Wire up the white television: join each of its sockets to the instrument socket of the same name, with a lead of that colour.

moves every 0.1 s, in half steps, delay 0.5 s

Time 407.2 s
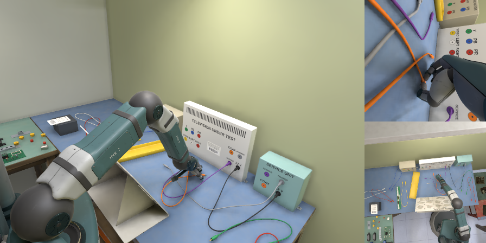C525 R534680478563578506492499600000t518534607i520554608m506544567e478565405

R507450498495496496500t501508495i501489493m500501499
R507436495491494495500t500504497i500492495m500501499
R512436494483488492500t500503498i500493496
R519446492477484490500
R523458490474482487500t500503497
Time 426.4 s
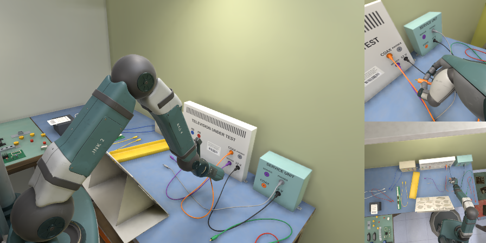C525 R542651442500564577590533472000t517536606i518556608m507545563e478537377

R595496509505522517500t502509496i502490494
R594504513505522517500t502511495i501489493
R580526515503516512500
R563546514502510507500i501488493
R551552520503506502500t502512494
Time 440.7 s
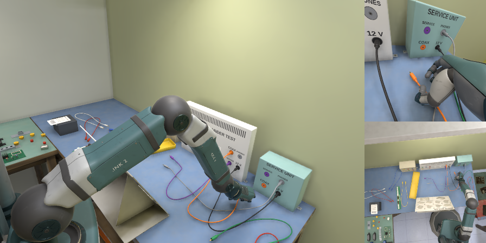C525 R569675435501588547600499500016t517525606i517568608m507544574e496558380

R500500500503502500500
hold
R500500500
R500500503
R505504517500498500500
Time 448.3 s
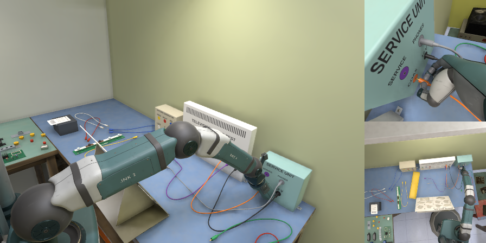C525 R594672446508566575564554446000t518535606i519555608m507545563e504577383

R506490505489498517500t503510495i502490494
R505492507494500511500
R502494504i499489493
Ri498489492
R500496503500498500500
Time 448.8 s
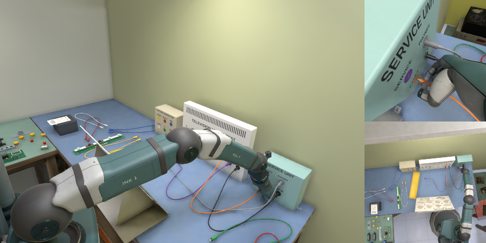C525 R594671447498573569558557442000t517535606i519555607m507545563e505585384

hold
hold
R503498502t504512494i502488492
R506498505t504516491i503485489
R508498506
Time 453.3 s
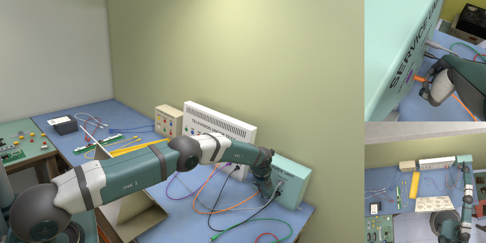C525 R592670446493575566553559439000t515539604i519553607m507544565e505589384

R507494508i503485490
R500498500t504509496i502491494m500500502
R498498499500498500500t503498501i500503499m500499505
R498496499t502491502i498512500m500498508
R498494493499500502500t501490502i498513500m500499508
R495490483t501490503i499511501
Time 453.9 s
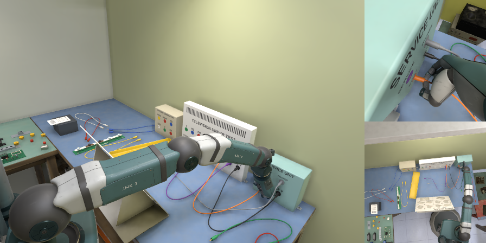C525 R592670446493575566554558439000t515539604i519553607m507545563e505587384

R493486479500502500500t500495501i499504501m500501504
R493484479t500499500
R493486479500502500500
R495488481
R497492488
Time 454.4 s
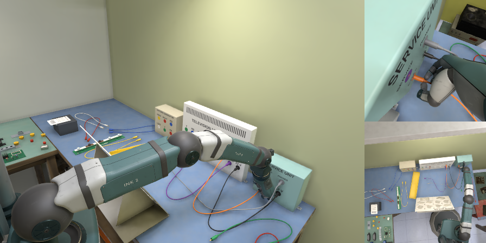C525 R592670444493575566554558439009t517530606i518564607m507543572e505582383

hold
hold
hold
hold
hold
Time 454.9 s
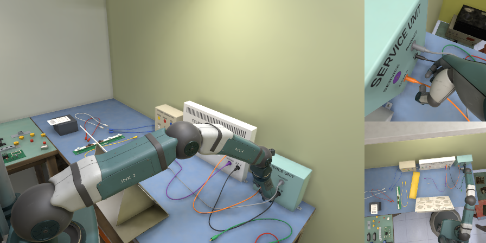C525 R590666439494575566553558438012t517528607i517567608m507544575e504575381

R493480487500502500500
R481460475
R465448483500498497500
R452450500501490496500
R438464527500480490500
R428478550500470487500
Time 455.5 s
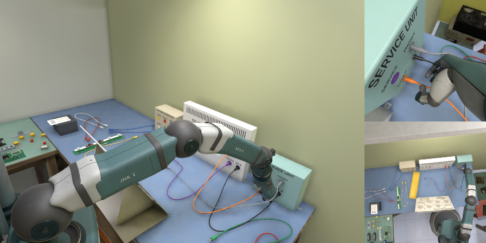C525 R589665438495575566553558438012t517528607i517567608m507544575e503572380

R423484559500466487500
R422486563501466486500
R421486565502466484500
R420486566502466484500
R421486565502466484500
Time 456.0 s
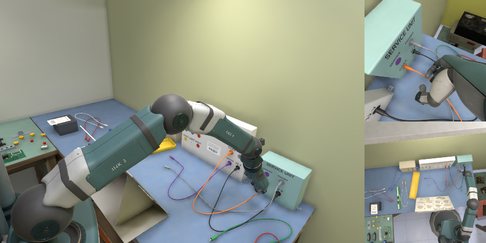C525 R575654441491575565565554447012t517528607i517567608m507544575e494554380

R421488565501466483500
R421496565502466484500
R420506566502466484500
R420522566502466484500
R421536565502468484500
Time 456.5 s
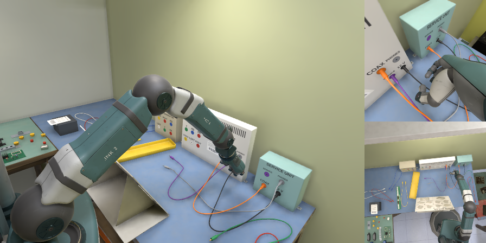C525 R554650458482576562586543472012t517528607i517567608m507544575e483546385

R421544565504468482500
R421546565505468481500
R419548564505468481500
R419550564504468482500
R421548565504468482500
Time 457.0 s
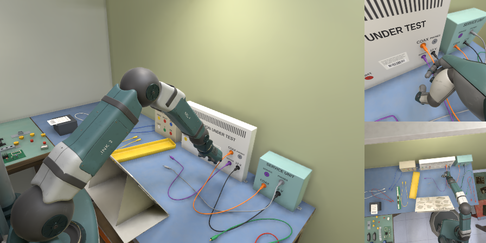C525 R532654475476579556596528502012t517528607i517567608m507544575e475546392

R422548563506470482500
R429544558506474482500
R440536547506478487500
R463520527503488492500
hold
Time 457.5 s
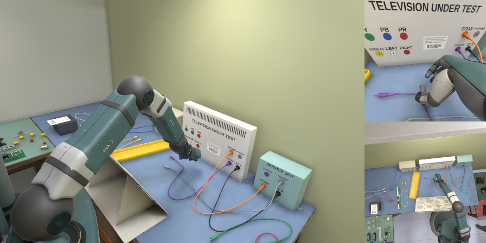C525 R511667492473582551594511532012t517528607i517567608m507544575e470556404

hold
R500500500500500500500
hold
R500500503498498499500
R497500513494492495500
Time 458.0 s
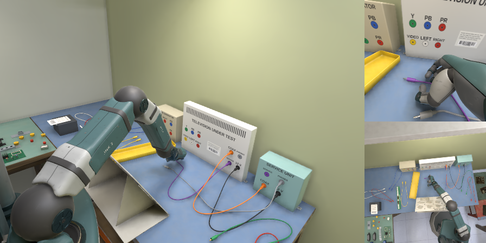C525 R498675502473583549588500547012t517528607i517567608m507544575e466564411

R493504525487484490500
R490508533481478488500
R490510535480476487500
R493512528485480490500
R496516518491488493500
R498518509
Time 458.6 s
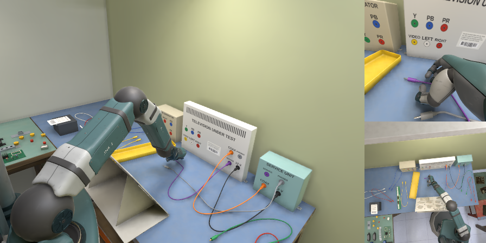C525 R498675504474585545586499551012t517528607i517567608m507544575e465565412

R499520502498498499500
hold
R498504499
hold
hold
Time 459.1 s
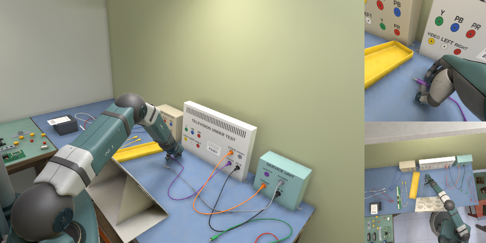C525 R496679511476593529576500565012t517528607i517567608m507544575e464572415

R500500500t501505500i501495500
hold
Rt500504500i501495500
Ri500495500
Ri500495500
Rt500501500i501495500
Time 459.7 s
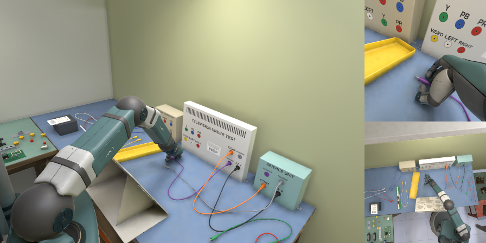C525 R496681511476593528576500565011t517529606i517566608m507544575e464573416

Rt500503500i501495500
R500500500502502501500t500504500i501495500
R500500500506506505500t500500499i500499499m500500499
R502500501509512507500i500499498m500500498
R504500501514516511500m500500497
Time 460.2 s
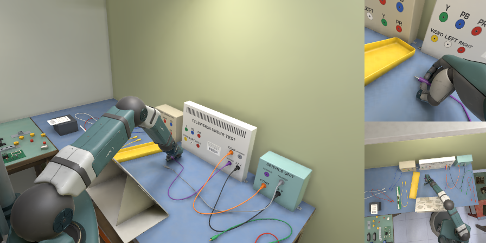C525 R496681511476593528576500565003t518533607i518558608m507544575e464573416

R504500501517518511500t500502499i500498499m500500497
R503500500517516511500
R502502501515514510500
R502504501
R500506500503502502500
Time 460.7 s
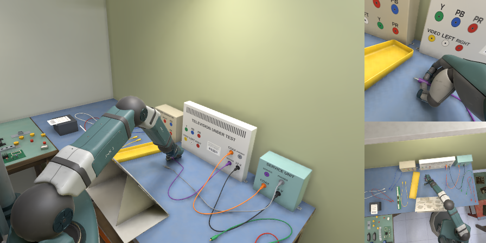C525 R496681511474589537581500559002t518533606i519556608m507544573e465573416

hold
hold
Rt500502499i500497499
Rt501505498i501494497m500500499
Rt501509496i502491495m500500497
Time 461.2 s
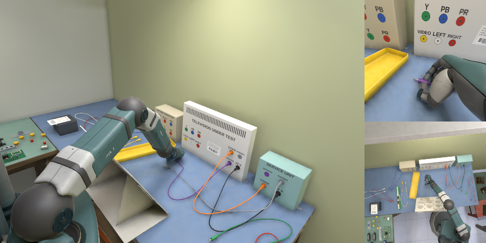C525 R497681512472583549586500550000t518534606i519556608m507544571e465574416

Rt501511495i502489494
Rm500500497
R500500500m500500497
R500488500m500500497
R501472498500500500500
R506452487500504503500t502508496i498493496m500501497
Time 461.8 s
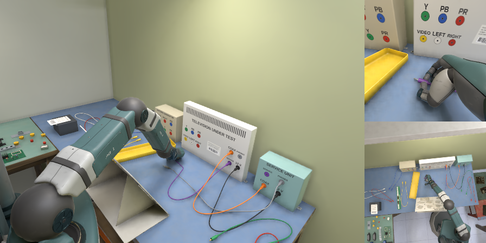C525 R497681512472583549586500550000t518535606i519555607m507544569e465574416

R514444470499508504500t502506497i497496498
R526448444499512507500
R535460420500518510500
R540468407500524513500
R544472402500526513500t501507496i501494496
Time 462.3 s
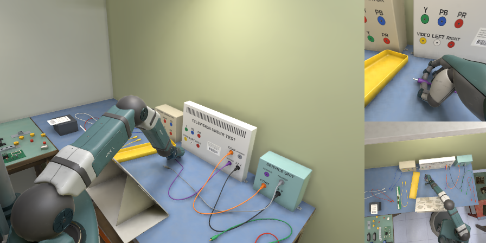C525 R497677511472583549587500550000t517535607i522554608m507544565e465569414

R544474402500526513500t501509496i501493496
R545474401500528513500t502510495i502492495
R547474402500528513500t502511495i502491495
R548478400500528513500t502512494i502490494
R554484405502530514500
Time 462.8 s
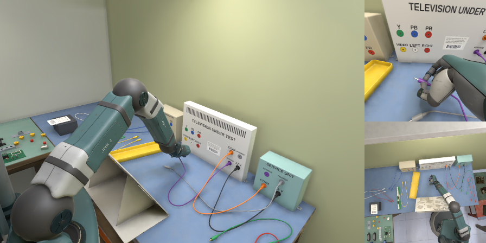C525 R505665493473580554594508535000t518535606i519554608m507545563e468552403

R559488412502532514500
R568492421502534514500
R575492424502534514500
R578494427503534512500t501509495i500491495
R579496430504534514500t501511494i500490494
